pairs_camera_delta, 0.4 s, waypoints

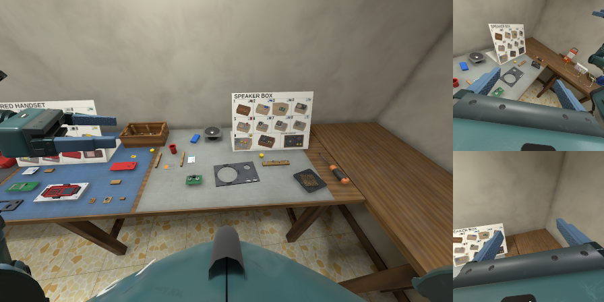R 503 -184 167, 32 -52 79, 92 -4 -40, 110. L -242 -43 311, 83 -8 55, 52 46 -72, 110. Base. Head 0 43. Camera 569, 0 -73 -68

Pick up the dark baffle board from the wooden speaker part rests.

R: position x=+0 y=+0 z=+0 | L: position x=+0 y=+0 z=+0 | base forward=+39 left=-45 turn_left=+1.3
